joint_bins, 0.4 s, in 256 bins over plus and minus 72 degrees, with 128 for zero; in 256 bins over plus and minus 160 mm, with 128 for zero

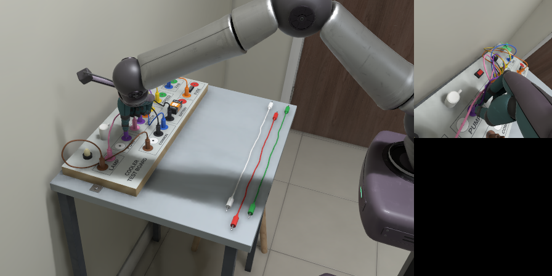R joints -11 57 -1 64 -44 56 113, 719 11 889, 14 3 -99, 26 -97 1, 0, tips 15 37 124, 17 52 126, 6 43 68, -9 40 60, -21 40 54. Torso joints 670. Base. Camera 288 787 1534, 22 -76 -61, -94 -32 7

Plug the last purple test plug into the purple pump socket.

128 130 127 128 128 126 129 0 128 128 128 128 128 128 128 128 125 128 129 127 128 129 126 128 128 128 128
